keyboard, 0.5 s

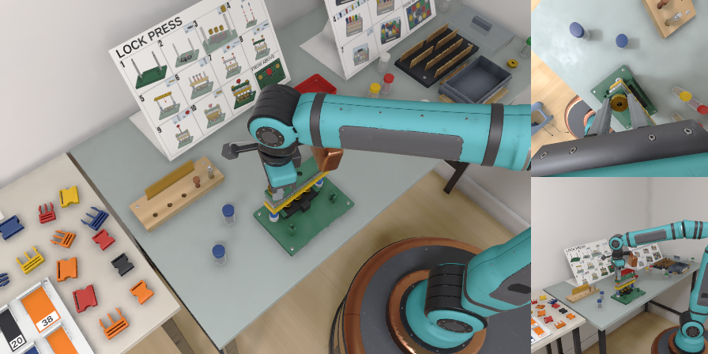R 20 799 482, 0 100 0, -27 0 96, 28. Camera 949, 0 84 54, 100 0 0

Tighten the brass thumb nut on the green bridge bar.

> e9 z11
